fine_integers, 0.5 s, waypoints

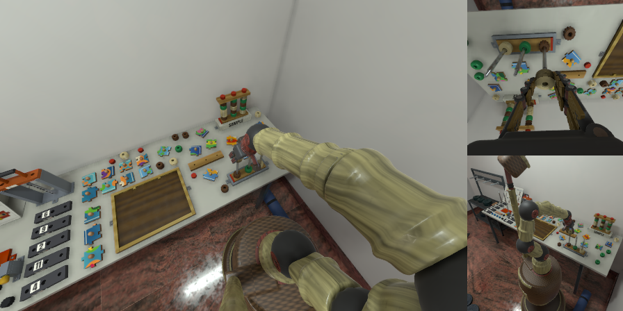R 436 95 229, 40 13 -91, -31 95 0, 42. Base. Head -9 56. Camera 42 180 831, 55 -9 -83, -16 -99 0
43647,9489,22860,-4317,26790,973,4241,0,0,0,-1593,9767

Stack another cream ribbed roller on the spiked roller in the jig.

43594,9459,14926,-4320,26784,979,3442,-2,9,0,-1595,9767
